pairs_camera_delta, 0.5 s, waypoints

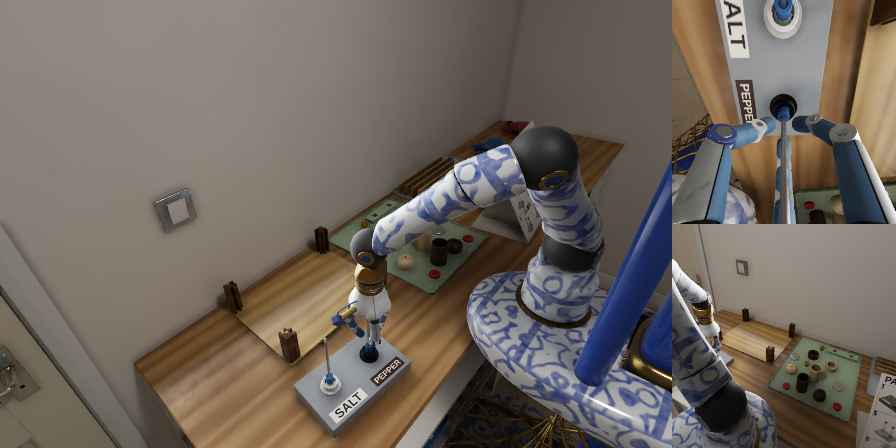R 77 251 882, 5 82 57, -18 -55 81, 22, tips 0 -19 146, 18 9 146, -15 9 146. Base. Camera 812, -6 -82 -56

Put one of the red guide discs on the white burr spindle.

position x=+3 y=-24 z=-9 grip=+15 thumb thumb_x=+0 thumb_y=-8 thumb_z=+0 index index_x=+6 index_y=+5 index_z=+1 middle middle_x=-9 middle_y=+5 middle_z=+1 | base forward=+0 left=+0 turn_left=+0.0
